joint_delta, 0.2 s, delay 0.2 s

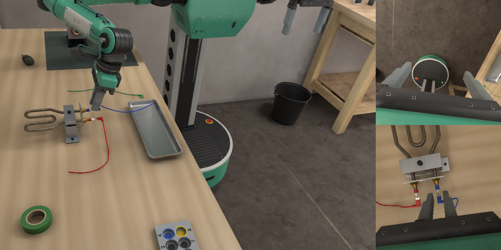R joints 79 85 -81 107 72 -96 -65, 471 -595 70, -3 -31 -95, -100 7 1, 20. L joints 120 10 -97 71 -62 98 -118, 609 -19 335, 0 0 -100, 0 -100 0, 110. Torso joints 572. Camera 1295 -745 648, -69 40 -61, 41 90 13

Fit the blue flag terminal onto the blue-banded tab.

R532489540513524427503513 L500501500500500500500500
